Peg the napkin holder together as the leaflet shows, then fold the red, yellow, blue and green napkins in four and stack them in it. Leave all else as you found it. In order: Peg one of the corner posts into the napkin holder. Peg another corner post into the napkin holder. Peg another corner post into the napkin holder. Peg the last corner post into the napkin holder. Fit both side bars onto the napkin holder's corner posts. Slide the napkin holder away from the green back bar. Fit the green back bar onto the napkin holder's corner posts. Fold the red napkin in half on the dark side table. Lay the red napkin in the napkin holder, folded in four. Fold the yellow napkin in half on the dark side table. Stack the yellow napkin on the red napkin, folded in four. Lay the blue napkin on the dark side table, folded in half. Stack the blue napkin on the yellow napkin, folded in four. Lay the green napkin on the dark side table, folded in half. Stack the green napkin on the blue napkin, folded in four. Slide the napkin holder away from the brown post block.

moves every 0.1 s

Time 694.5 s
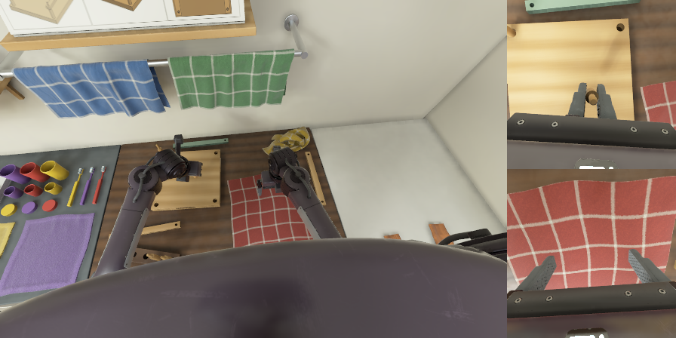C561 R521683326500600500599500514110e556626242 L444674346503591542600500493015e425623234 E492560

L520498539
L520499540
L520499540
L520498540
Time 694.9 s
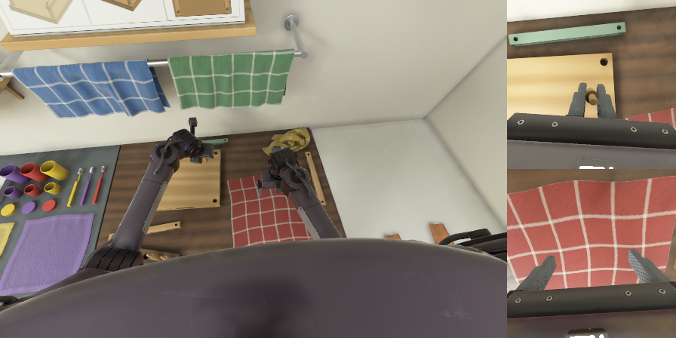C561 R521683325500600500599500514110e556626241 L453675364503591541600500492015e429619252 E492560

L520499539
L516502532
L511507522
L506511510
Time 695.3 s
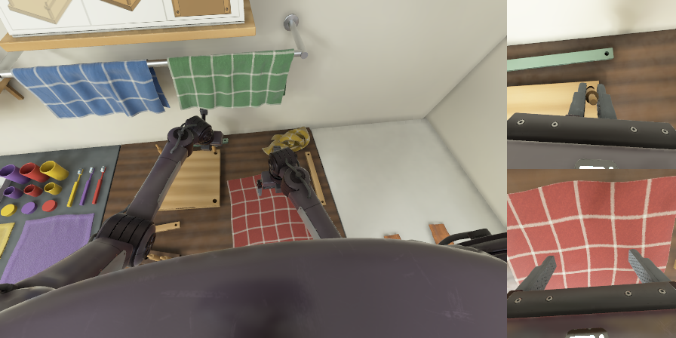C561 R521683325500600500599500514110e556626241 L459677376503591542600500492015e435613267 E492560

L502513502
L500510499
L500506499
hold
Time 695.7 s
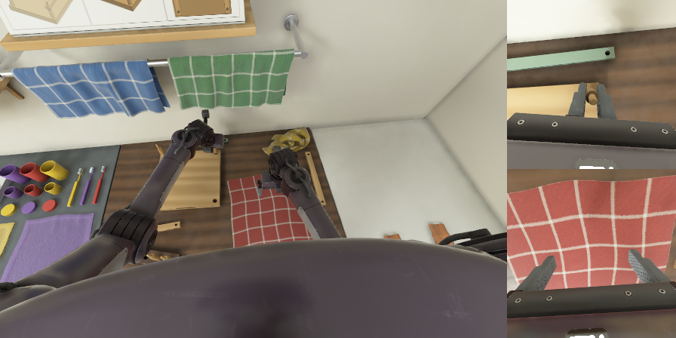C561 R521683325500600500599500514110e556626241 L460681377503591542600500493015e436612269 E492560

hold
hold
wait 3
L499499498
hold
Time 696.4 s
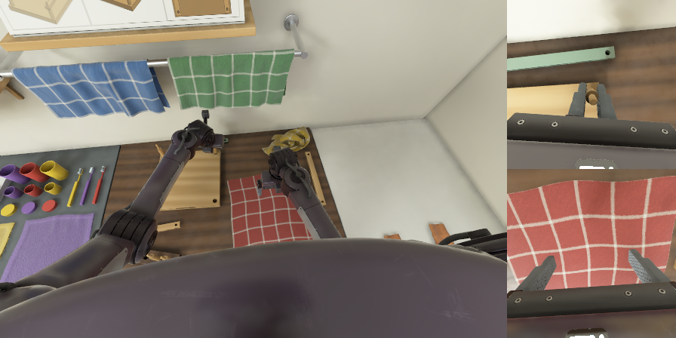C561 R521683325500600500599500514110e556626241 L459681377503591542600500493015e436612268 E492560

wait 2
L500500498
L500501498
L500501499
L500502499
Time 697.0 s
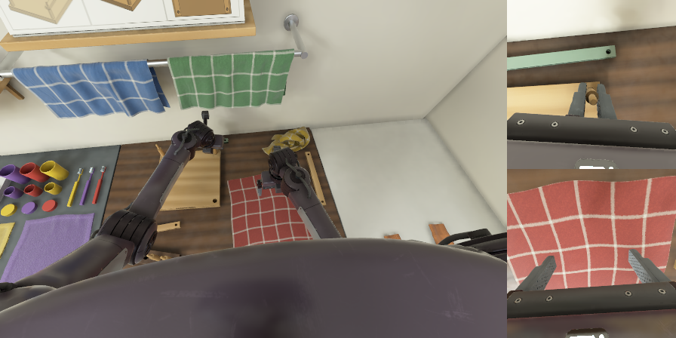C561 R521683325500600500599500514110e556626241 L459682377503591542600500493015e436612268 E492560

L500502499
L500502499
L501502499
L500503499
